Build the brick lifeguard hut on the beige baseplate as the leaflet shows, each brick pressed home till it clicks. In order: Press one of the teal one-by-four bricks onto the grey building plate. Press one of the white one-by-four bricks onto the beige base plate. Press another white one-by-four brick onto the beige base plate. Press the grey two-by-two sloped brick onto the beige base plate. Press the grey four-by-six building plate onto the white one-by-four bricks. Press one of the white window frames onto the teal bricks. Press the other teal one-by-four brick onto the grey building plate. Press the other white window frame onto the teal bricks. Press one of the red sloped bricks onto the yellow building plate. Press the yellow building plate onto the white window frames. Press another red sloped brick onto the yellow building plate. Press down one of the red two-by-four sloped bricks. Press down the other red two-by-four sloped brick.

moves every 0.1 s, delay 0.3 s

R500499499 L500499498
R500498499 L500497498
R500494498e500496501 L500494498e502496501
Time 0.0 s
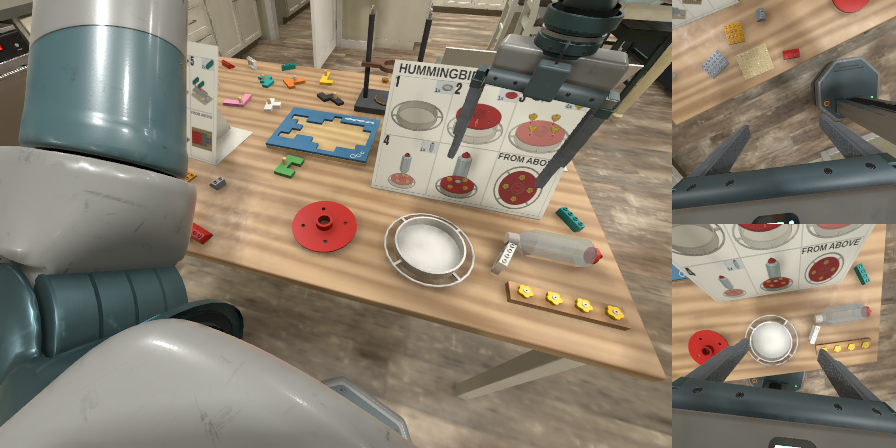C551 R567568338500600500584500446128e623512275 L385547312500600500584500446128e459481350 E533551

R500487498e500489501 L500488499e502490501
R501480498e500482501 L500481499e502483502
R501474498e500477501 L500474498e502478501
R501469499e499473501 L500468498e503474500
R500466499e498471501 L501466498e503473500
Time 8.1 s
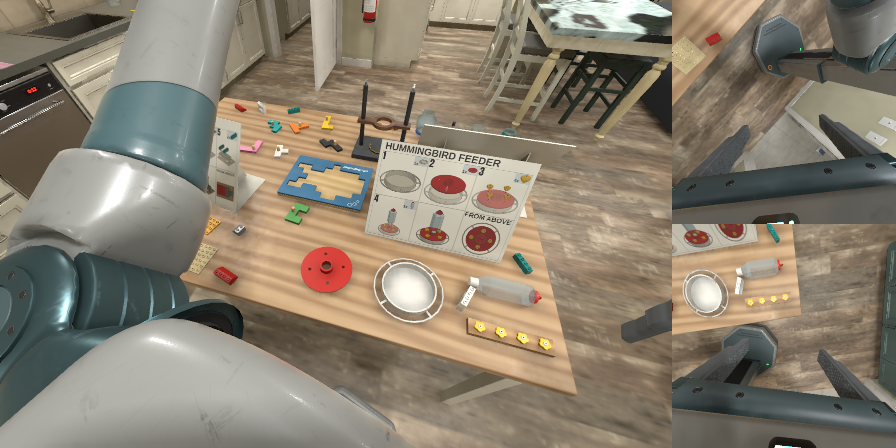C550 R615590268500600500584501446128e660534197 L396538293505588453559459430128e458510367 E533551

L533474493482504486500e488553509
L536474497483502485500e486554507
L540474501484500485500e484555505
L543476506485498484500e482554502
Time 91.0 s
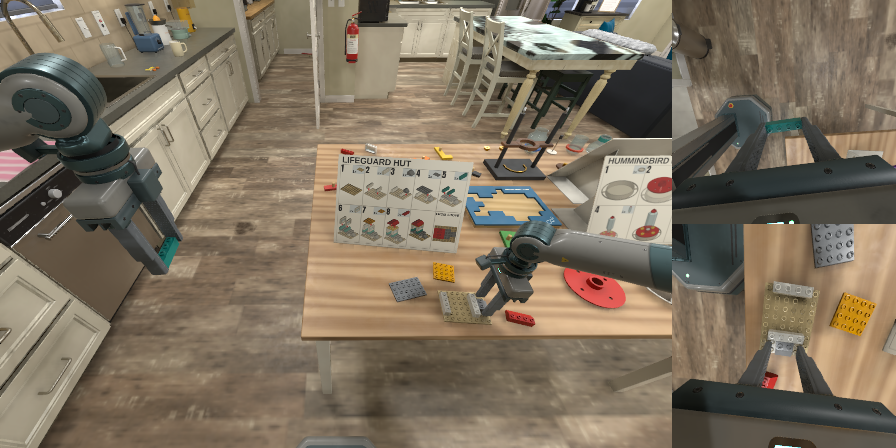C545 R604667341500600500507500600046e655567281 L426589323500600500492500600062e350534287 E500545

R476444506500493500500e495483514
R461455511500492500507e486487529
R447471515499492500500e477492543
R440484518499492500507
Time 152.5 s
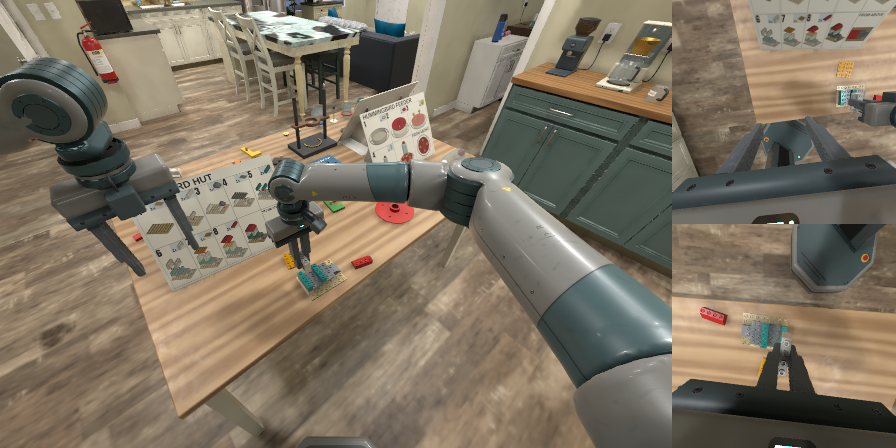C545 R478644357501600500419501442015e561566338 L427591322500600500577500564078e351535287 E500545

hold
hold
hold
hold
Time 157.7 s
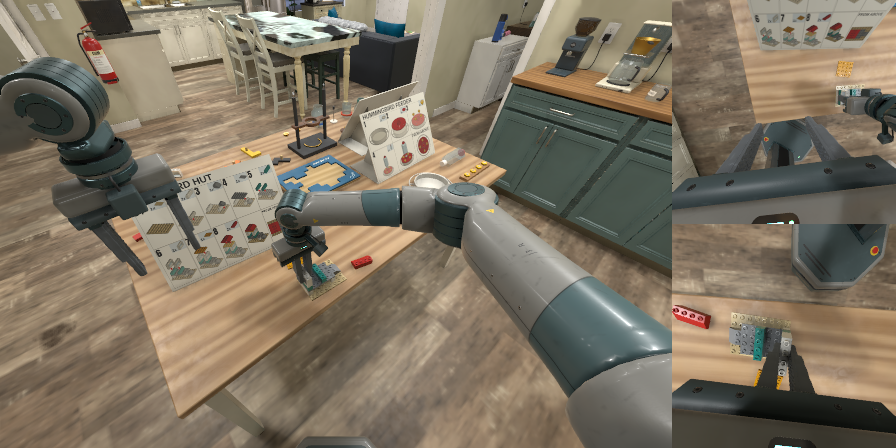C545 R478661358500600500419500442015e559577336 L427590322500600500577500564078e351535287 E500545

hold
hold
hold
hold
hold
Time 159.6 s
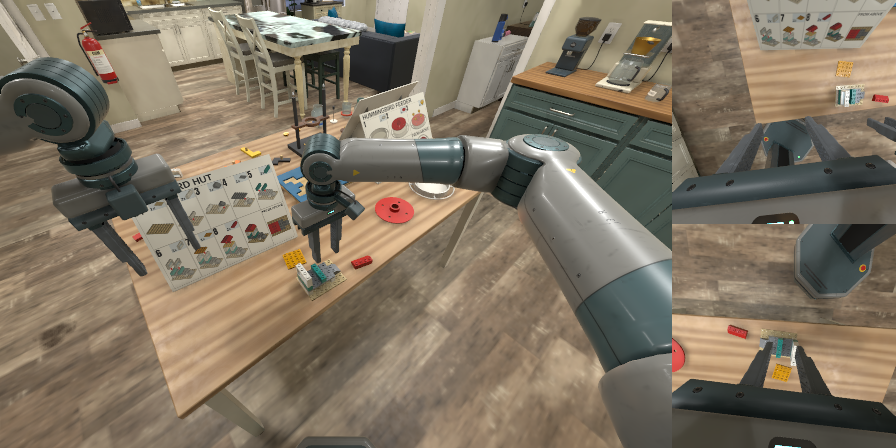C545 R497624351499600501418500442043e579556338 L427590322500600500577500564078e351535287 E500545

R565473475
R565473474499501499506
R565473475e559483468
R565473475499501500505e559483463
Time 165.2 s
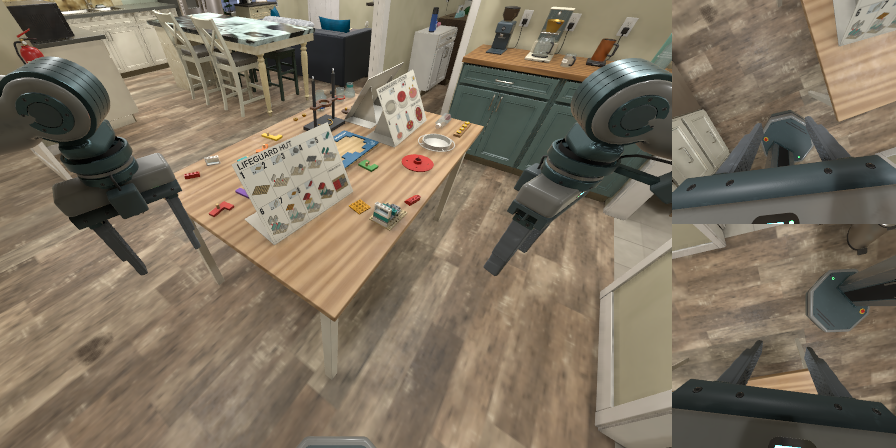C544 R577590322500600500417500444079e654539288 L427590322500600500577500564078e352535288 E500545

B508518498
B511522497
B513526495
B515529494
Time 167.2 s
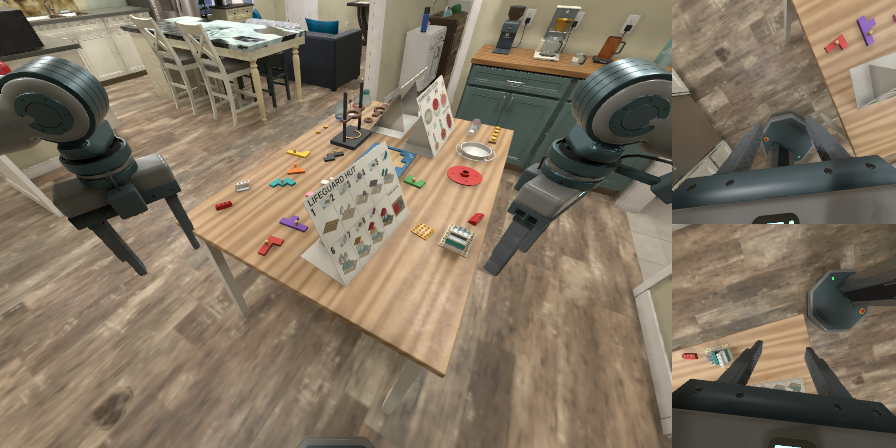C544 R576590322500600500417500444079e653539288 L427590322500600500577500564078e350535288 E500545

B534566488
B534566488
B534567488
B534566489
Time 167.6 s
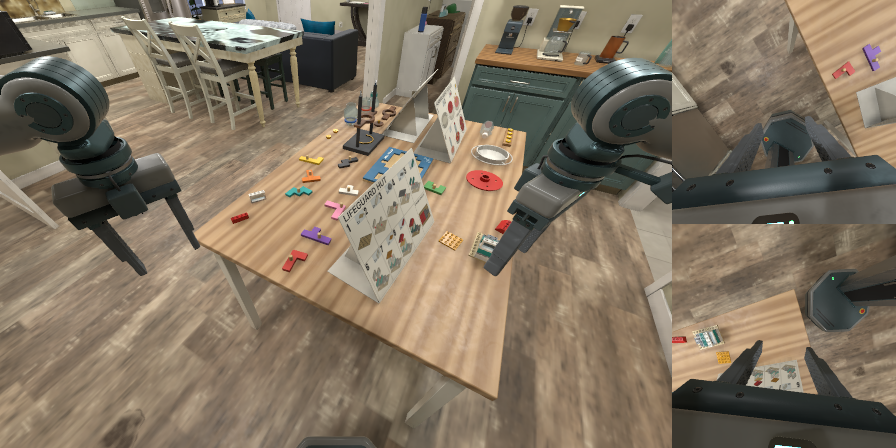C545 R576590321500600500417500444079e650539289 L427590322500600500577500564078e347535290 E500545

B534565489
B534564489
B533563489
B532561489
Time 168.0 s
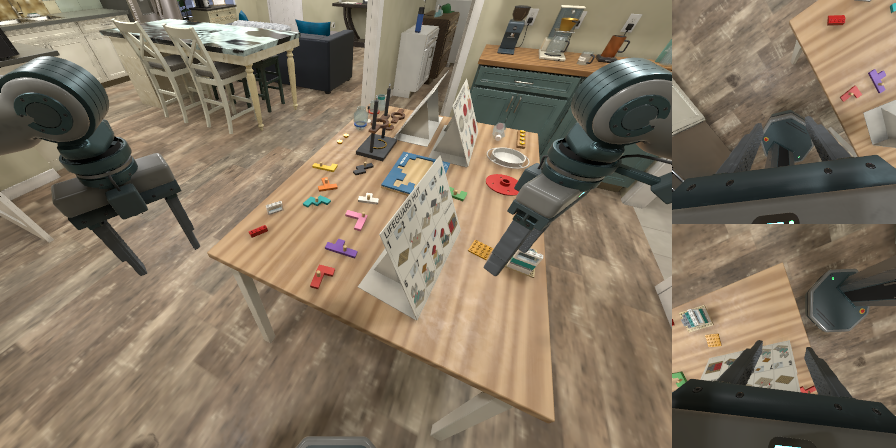C545 R576590321500600500417500444079e653539287 L427590322500600500577500564078e350535288 E500545

B531560489
B530558490
B528555490
B527553491
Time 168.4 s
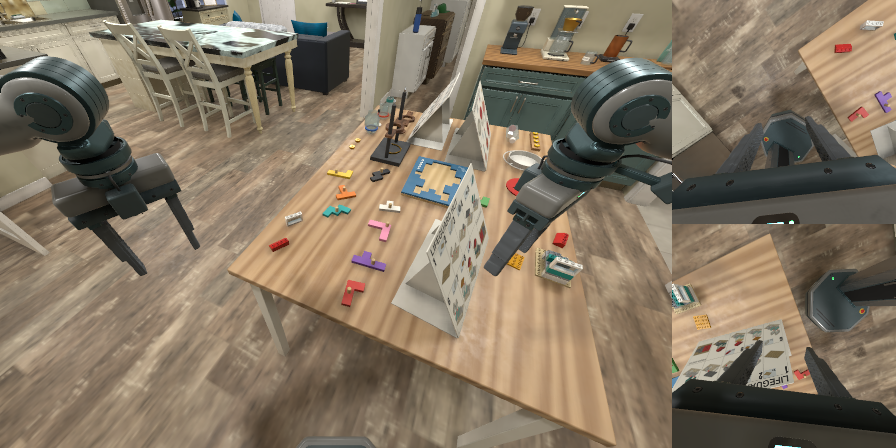C545 R577590321500600500417500444079e653539287 L427590322500600500577500564078e351535287 E500545

B526551491
B525547492
B523544492
B521541493
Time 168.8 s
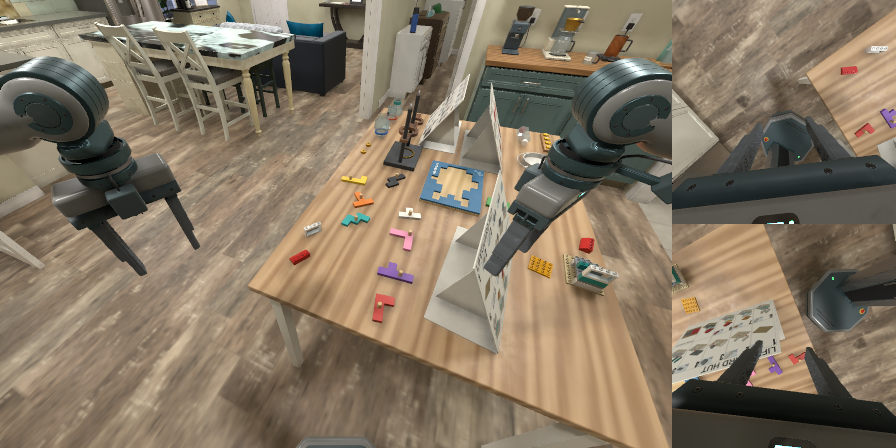C545 R577590321500600500417500444079e653539287 L427590322500600500577500564078e351535287 E500545

B519538493
B517535494
B516531495
B514527496
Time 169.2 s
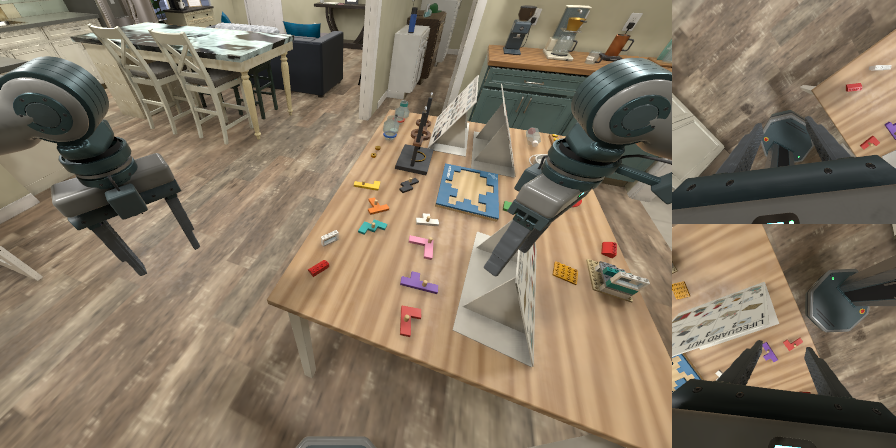C545 R577590321500600500417500444079e653539287 L427590322500600500577500564078e351535287 E500545

B512523496
B510519496
B508515497
B505511498
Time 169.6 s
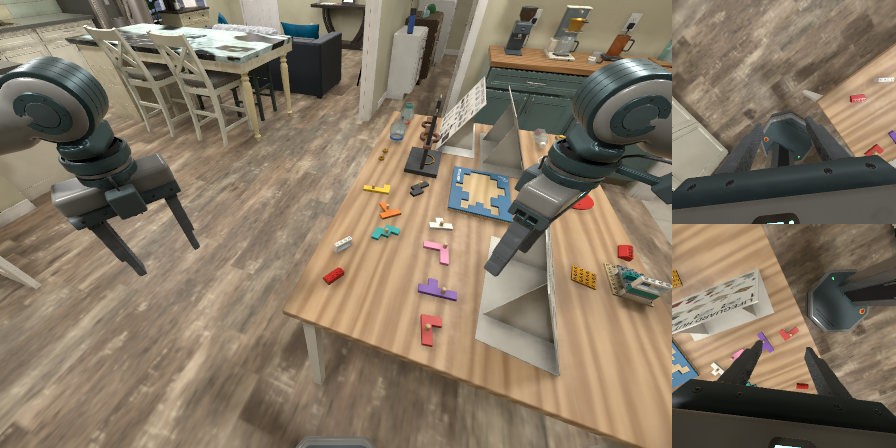C545 R577590321500600500417500444079e653539287 L427590322500600500577500564078e351535287 E500545

B503507499
hold
hold
hold
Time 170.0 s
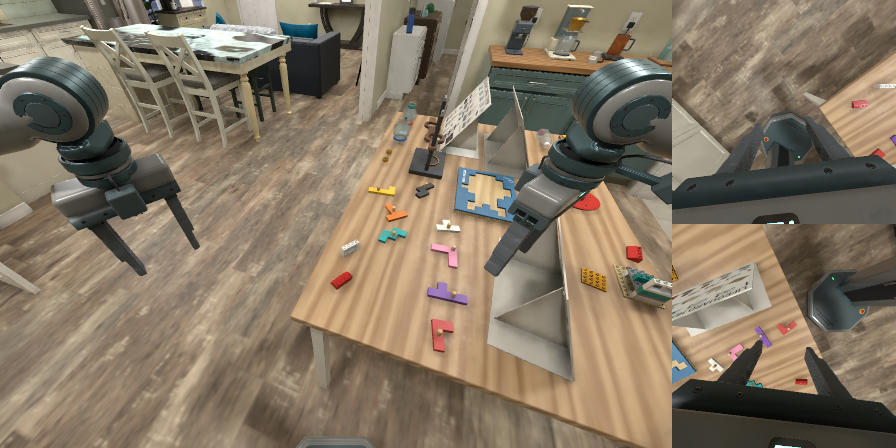C545 R577590321500600500417500444079e653539287 L427590322500600500577500564078e351534287 E500545

R494505507
R485511516
R475519528
R467525536
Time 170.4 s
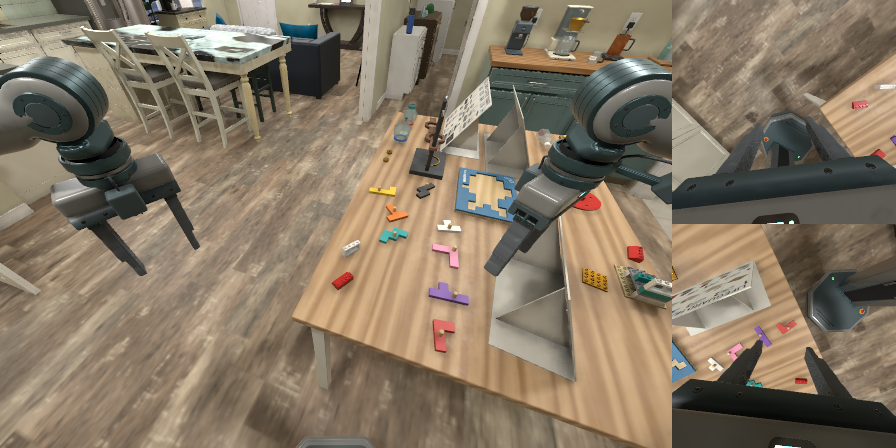C545 R576590321500600500417500444079e653539287 L427590322500600500577500564078e350535287 E500545

R463529542
R460531545
R459532546
R458533547e457515543
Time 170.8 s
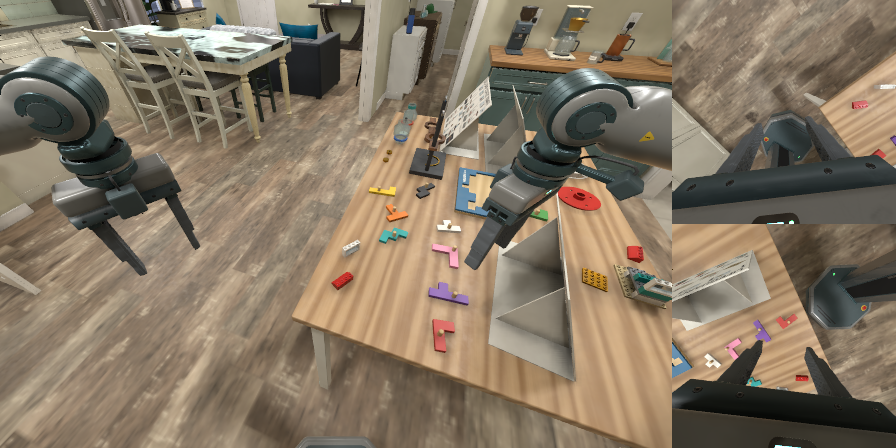C545 R570595329500600500417500444079e647541296 L427590322500600500577500564078e350535288 E500545

R458533547e456515540
R458533548e455515537
R459533547
R459532547
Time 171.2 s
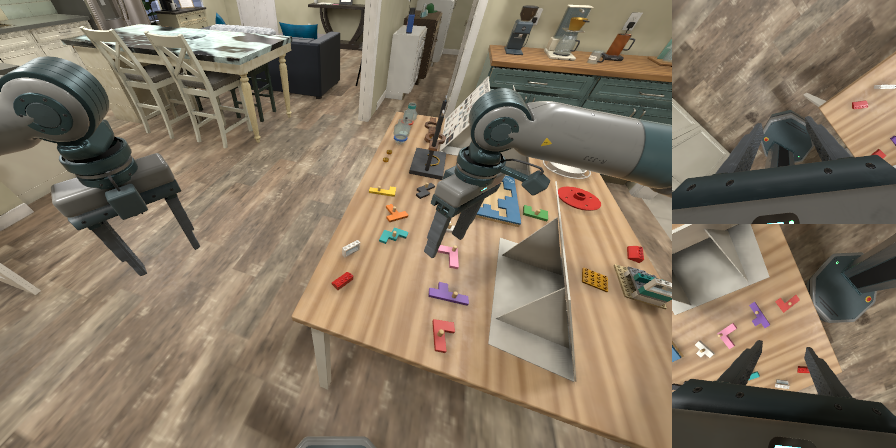C545 R557606344500600499417500444079e635546310 L427590322500600500577500564078e350535287 E500545

R459532548
R459532548
R459532548
R459533548
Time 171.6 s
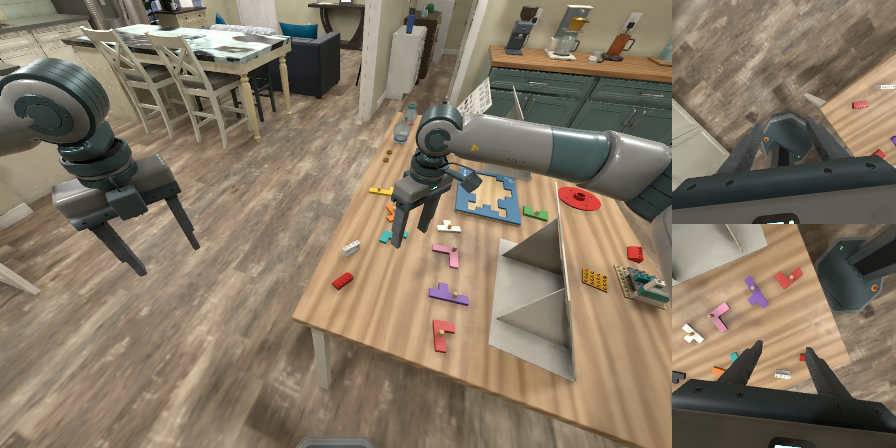C545 R544617359500600499417500444079e620551322 L427591322500600500577500564078e351535287 E500545

R459533548
R459533547
R463537543
R468541537
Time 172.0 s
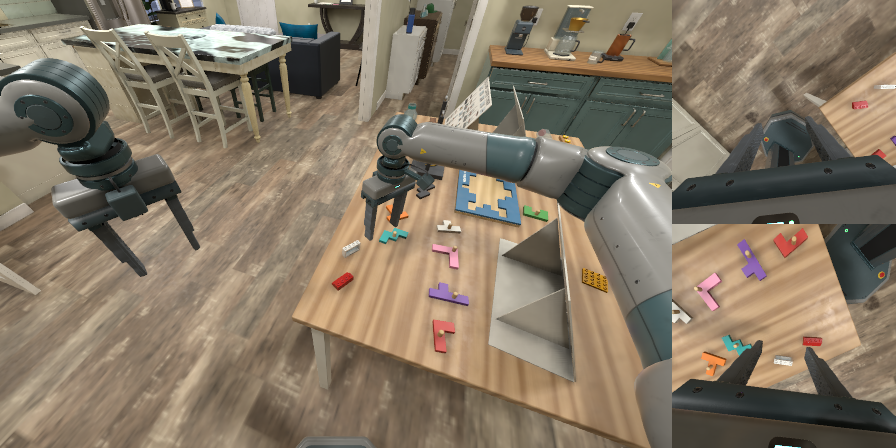C545 R530628375500600499417499444079e603557331 L427591322500600500577500564078e351535287 E500545

R478548526
R488551516
R496547507
R500538503
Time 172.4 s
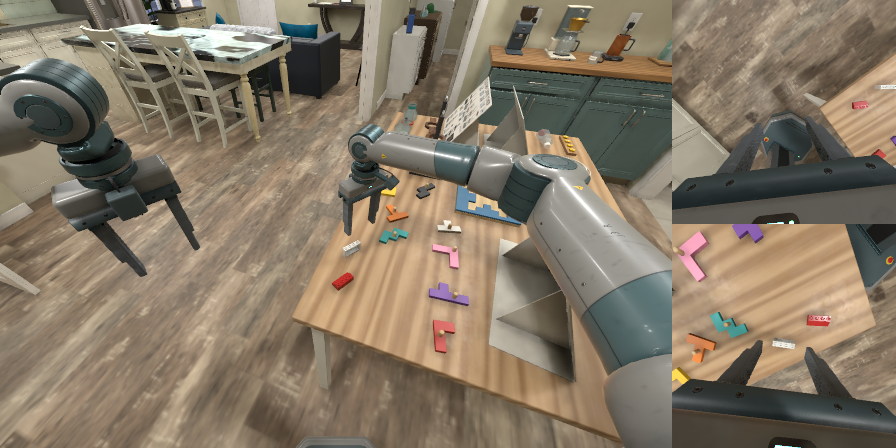C545 R518640389500600499417499444079e584564336 L427591322500600500577500564078e351535287 E500545

R500523500
R500512499
hold
hold
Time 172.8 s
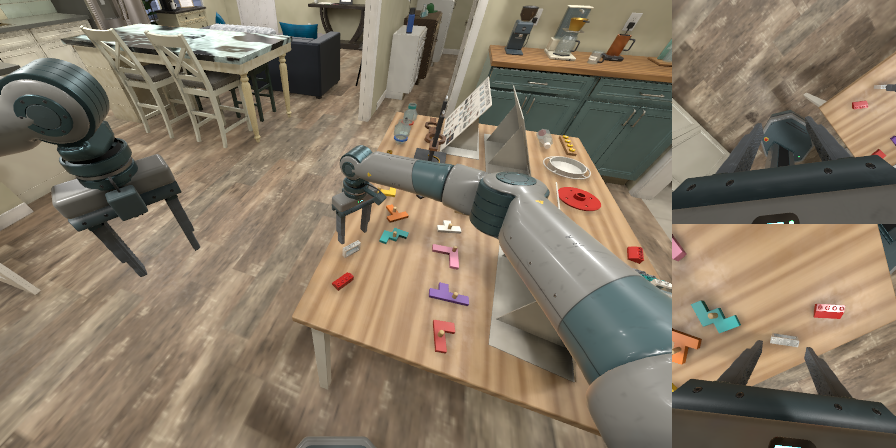C545 R514654393500600499417500444079e576572336 L427591322500600500577500564078e351535287 E500545

R502499499500500500500
R502499499
hold
hold
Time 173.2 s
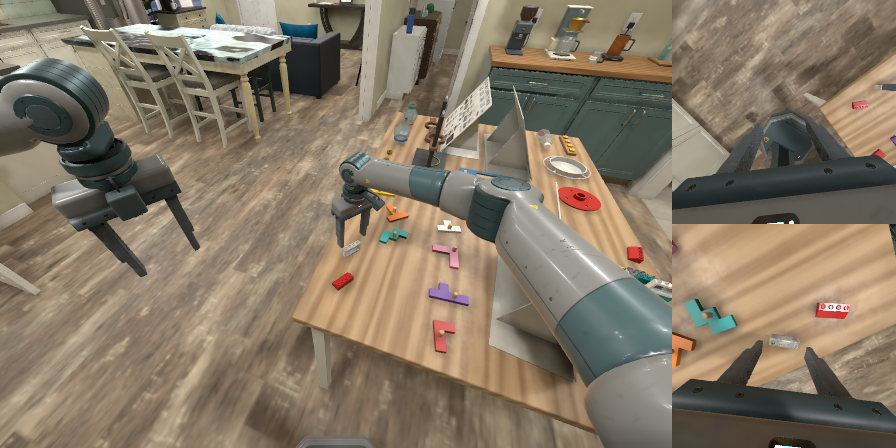C545 R514659393500600500417500444079e575574336 L427591322500600500577500564078e351535287 E500545

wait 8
R501505498
R501511497500501500500
R501518497
R501521497
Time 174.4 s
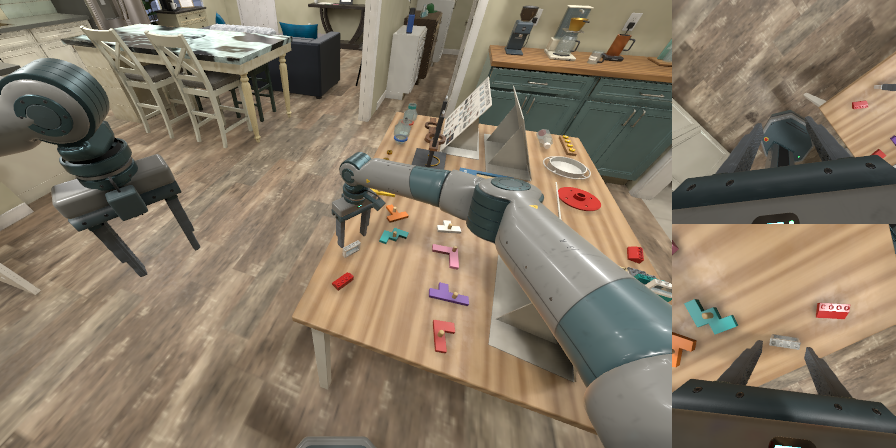C545 R514659393500600500417500444079e575574336 L427591322500600500577500564078e351535287 E500545

R502523498500501500500
R501523498
R501521499
R501519498
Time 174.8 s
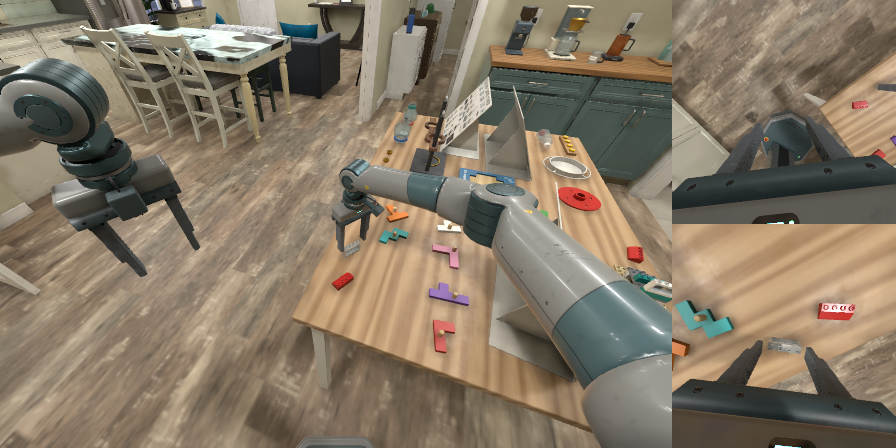C545 R514665393500600500417500444079e574577335 L427591322500600500577500564078e351535287 E500545

R501512499
R501506499
hold
R501500499501500500460
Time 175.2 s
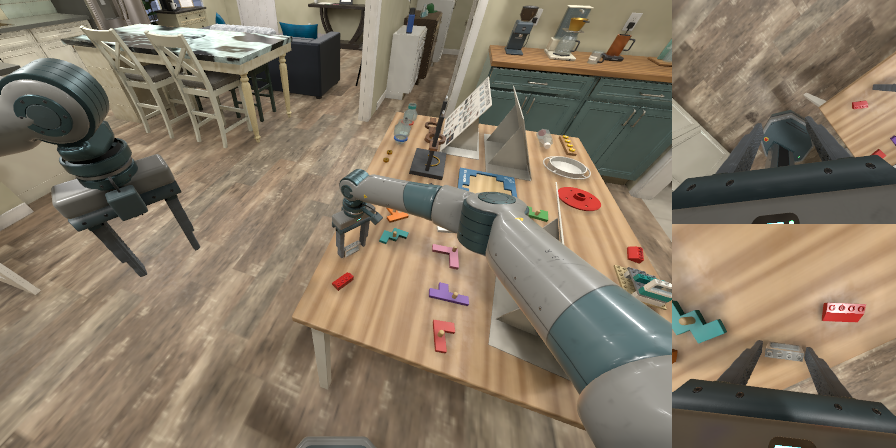C545 R514671393500600499417500445079e572581334 L427591322500600500577500564078e351535287 E500545

R501499499500500500460
R501499499500500500460
R501499499500500500490
R501499499500500500490
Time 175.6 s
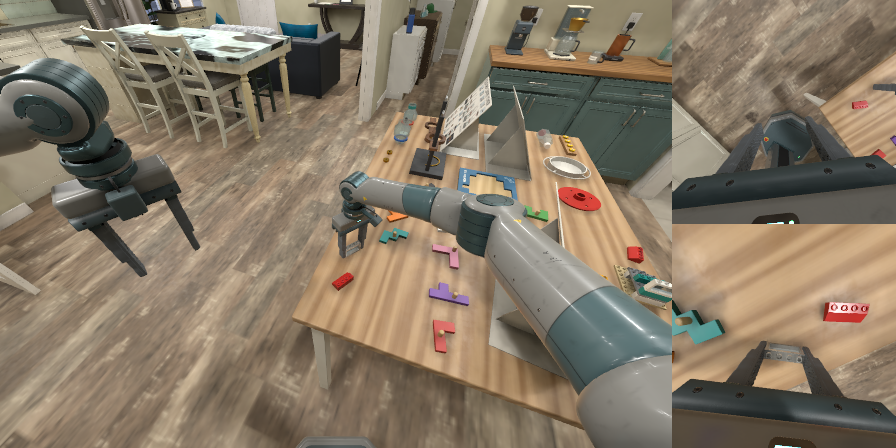C545 R514673393500600500417500445063e572582334 L427591322500600500577500564078e351535287 E500545

R501499499500500500490
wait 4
R501490498
R501479498
R501462499
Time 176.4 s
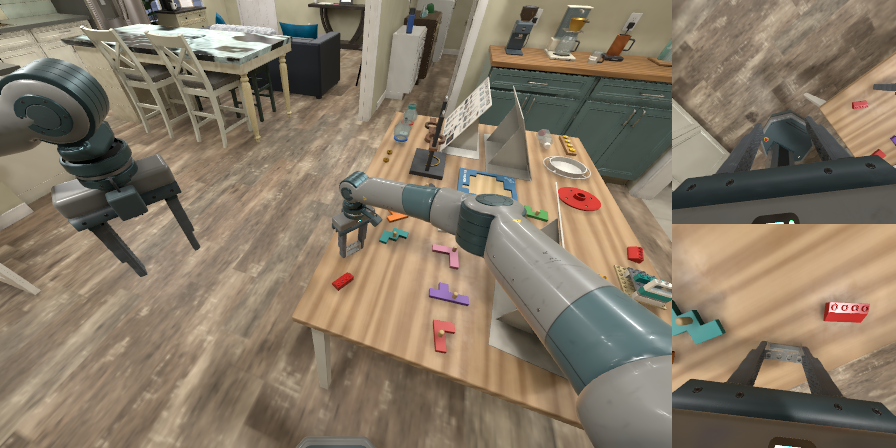C545 R514673393500600500417500445063e572582334 L427591322500600500577500564078e351535287 E500545

R501448499
R503438495500498500500
R508434490500496500500
R516437482499491500500
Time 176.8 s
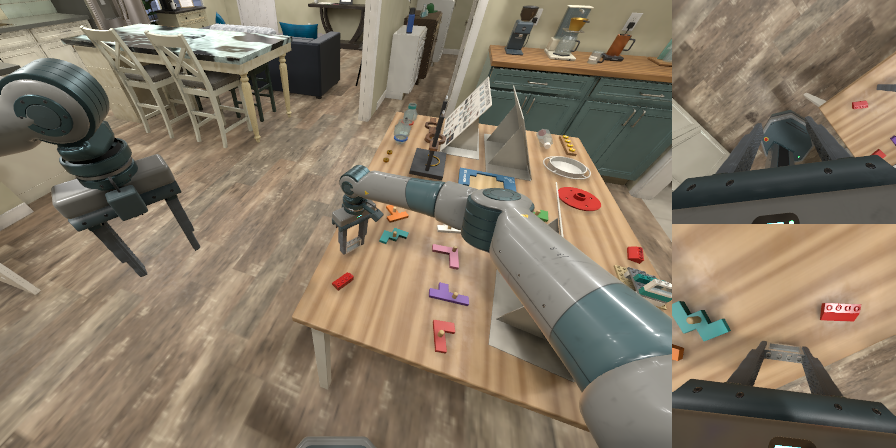C545 R514666393500600500416500445063e574579334 L427591322500600500577500564078e351535287 E500545

R524441473499487500500 L503500499
R531449464499482500500 L510504503
R537456458499479500500 L520510509
R540462454499477500500 L533518516
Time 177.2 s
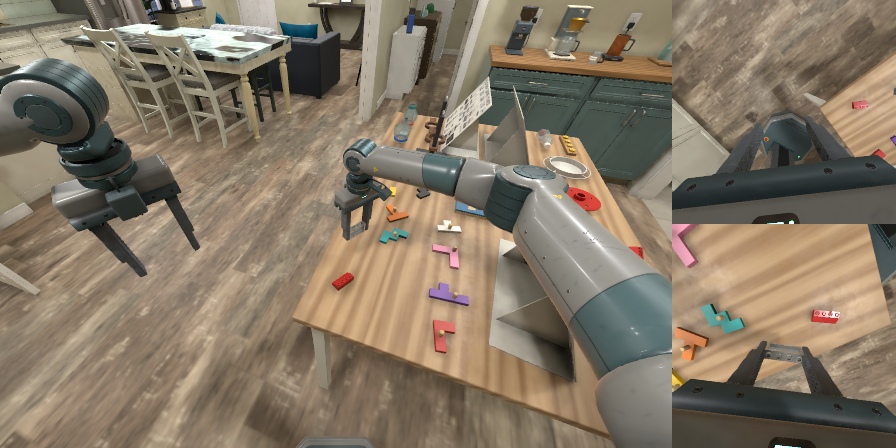C545 R517645390500600501420501440063e582568336 L427591322500600500577500564078e351535287 E500545

R542464453498477500500 L544526522
R542465453498476500500 L551531525
R542465452498476500500 L554533527e544513551
R542466451499476500500e549479474 L555533527e547513549
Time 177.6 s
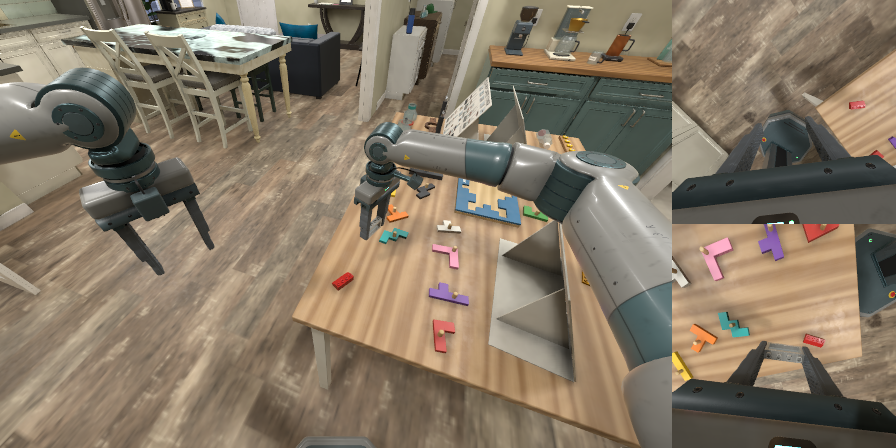C545 R527632379500600501433501426063e599560332 L432593324500600500577500564078e354535293 E500545

R542465451499476500500 L556533527e549513546
R542465451499476500500 L556533527
R541465451499476500500 L556534528
R541465452499476499500 L555534529
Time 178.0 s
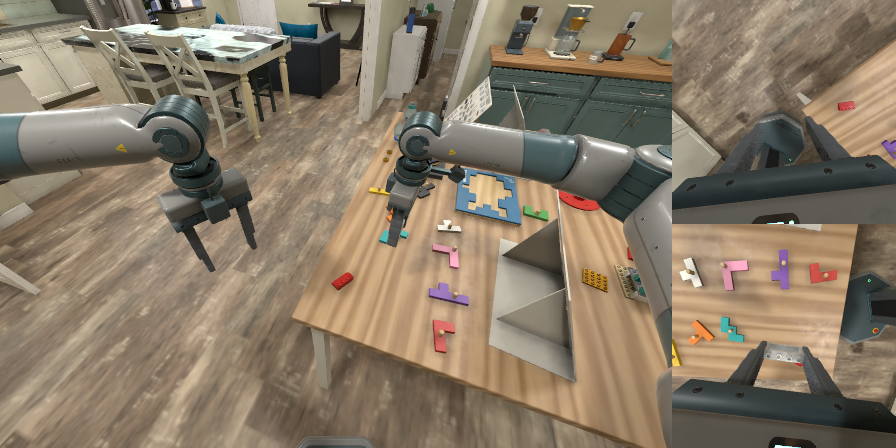C545 R540621364500600501455501411063e616553324 L448604333499600499577501564078e367539309 E500545

R541466452499476499500 L556534529
R541465452498476499500 L555534529
R541465452498476499500 L555534528
R540466453499477500500 L555534528501501499500
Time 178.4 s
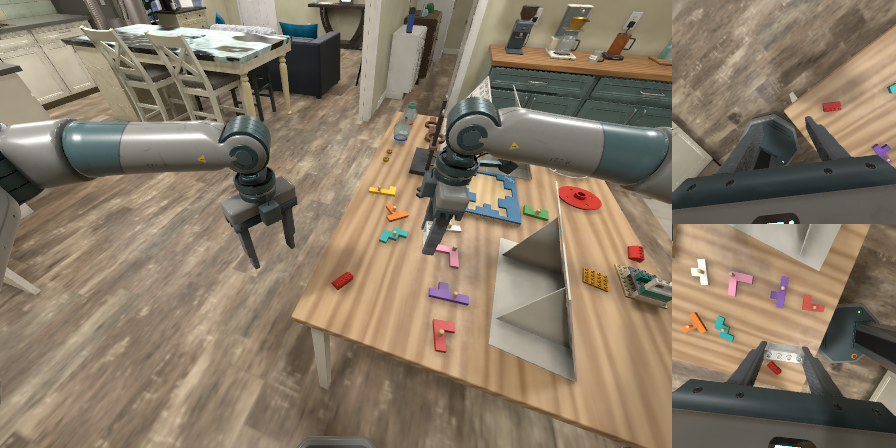C545 R553609349499600501480501402063e631547314 L466614342499600499577501564078e384543322 E500545

R538467455499477500500e534486456 L555534529
R533472460499480500500 L554535528
R525477468499484499500 L551537527
R515486479499490499500 L543542523
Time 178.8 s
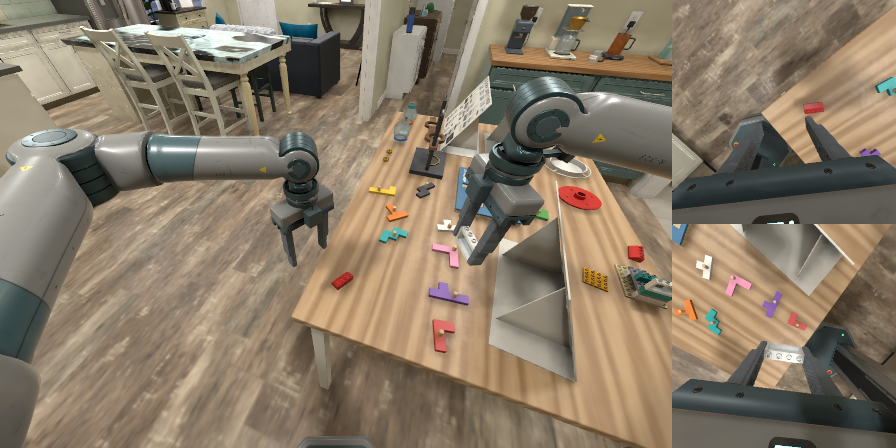C545 R568597333500600501510501400063e643542300 L486627353499600499577501564078e402551332 E500545

R507492489 L533549519
L520554512
L510554506
L503548502
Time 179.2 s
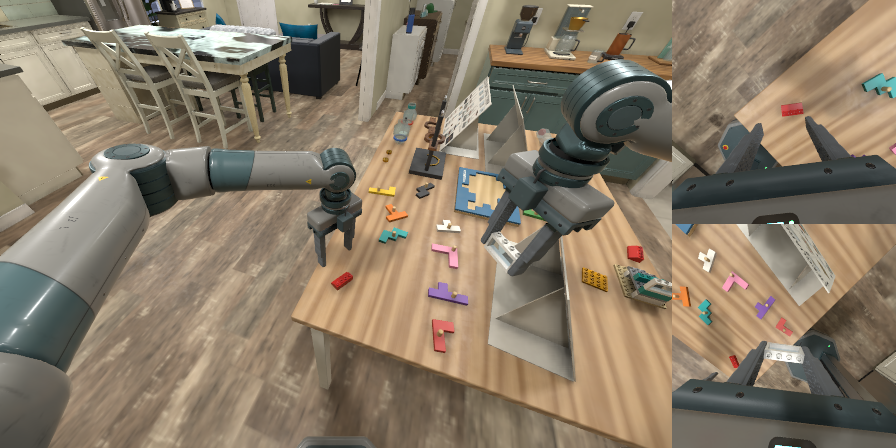C545 R575591323500600501526501404063e651539289 L502640362499600499577501564078e420559337 E500545

L499538500
L499523499
L499511499
hold
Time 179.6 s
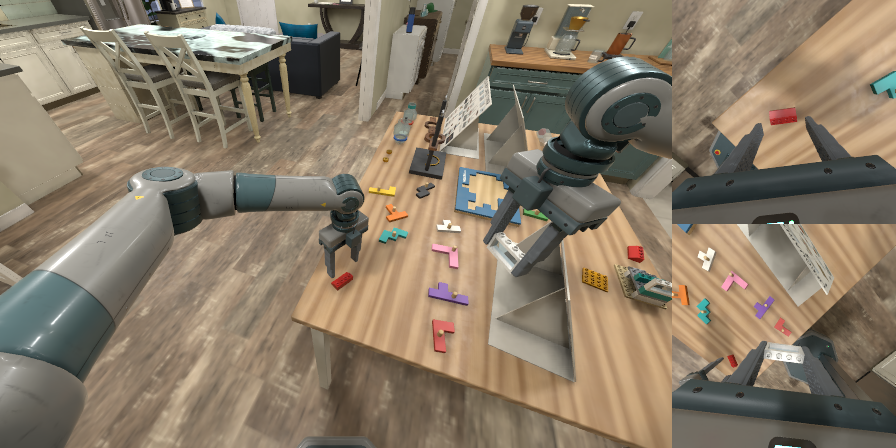C545 R576590323500600500527500404063e651539288 L506657364500600499577501564078e428570336 E500545

hold
hold
hold
hold
